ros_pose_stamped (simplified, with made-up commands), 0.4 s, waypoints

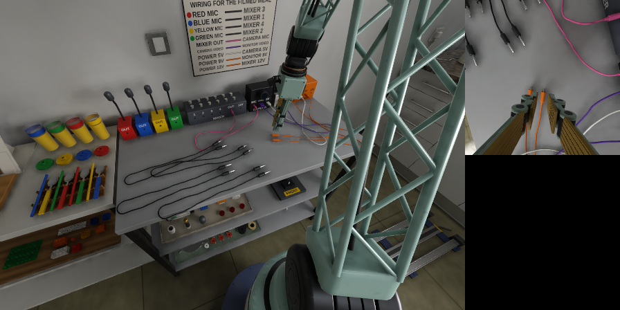R 609 -264 74, 2 6 -100, 91 -41 -1, 23. Base. Head -22 47. Camera 53 181 607, 63 -25 -74, -37 -93 0
pose: {position: {x: 0.6089, y: -0.2638, z: 0.0739}, orientation: {x: -0.840, y: -0.542, z: -0.025, w: 0.020}}
gripper: {position: 0.0233}
base: {forward: 0.0000, left: 0.0000, turn_left: 0.000}
head: {pan: -0.382, tilt: 0.828}

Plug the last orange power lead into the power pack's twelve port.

pose: {position: {x: 0.6072, y: -0.2707, z: 0.0227}, orientation: {x: -0.836, y: -0.548, z: -0.025, w: 0.016}}
